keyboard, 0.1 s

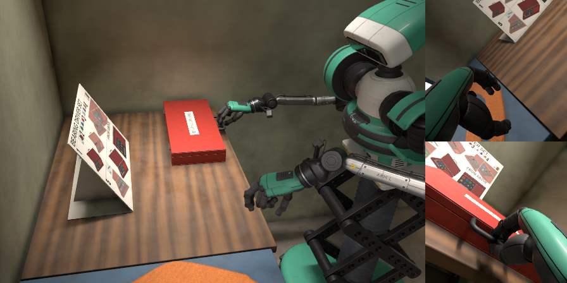R 61 768 1427, -60 79 -10, -78 -61 -13, 0, tips 15 45 123, 24 55 125, 6 53 124, -10 43 56, -22 42 51. L 151 643 756, -17 98 2, 97 17 -14, 54, tips 15 -12 124, 24 -81 125, 6 -81 125, -10 -40 66, -22 -39 59. Base. Camera 810, 1 51 86, 100 -3 0

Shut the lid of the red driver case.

R> thumb -1 -7 2 index 1 6 2 middle 0 3 1
